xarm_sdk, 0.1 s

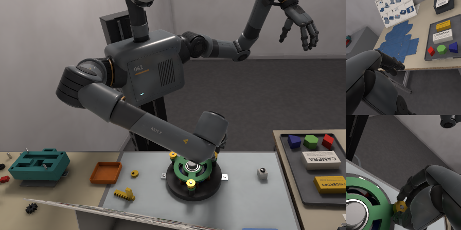R 488 -2 78, 3 1 -100, -69 72 -1, 17, tips 16 29 123, 25 64 124, 6 62 123, -13 40 62. L 371 503 281, 0 0 -100, -100 0 0, 96, tips 17 13 122, 29 -106 123, 6 -107 125, -18 -107 121. Base. Camera 941 -355 663, -73 36 -58, 52 85 -12
right.set_servo_cartesian([487.5, -1.6, 77.7, -179.4, 1.5, -136.2])
right.set_gripper_position(155)
right.move_thumb(16.3, 29.0, 123.3)
right.move_index(25.0, 63.6, 123.9)
right.move_middle(5.6, 62.4, 123.2)
right.move_ring(-13.2, 40.2, 62.0)
left.set_servo_cartesian([371.0, 503.2, 281.4, -180.0, 0.0, -90.0])
left.set_gripper_position(850)
left.move_thumb(16.9, 12.6, 122.0)
left.move_index(29.1, -106.0, 123.5)
left.move_middle(5.6, -106.9, 124.6)
left.move_ring(-18.0, -107.0, 121.0)
base.move(0.0, 0.0, 0.0)

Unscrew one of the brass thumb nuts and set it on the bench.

right.set_servo_cartesian([484.6, 1.0, 74.6, -179.2, 1.0, -109.8])
right.set_gripper_position(24)
right.move_thumb(19.4, 53.1, 114.8)
right.move_index(24.0, 52.6, 120.4)
right.move_middle(5.6, 53.4, 119.7)
right.move_ring(-13.2, 40.2, 59.1)
left.set_servo_cartesian([370.8, 503.9, 281.1, -180.0, 0.0, -90.0])
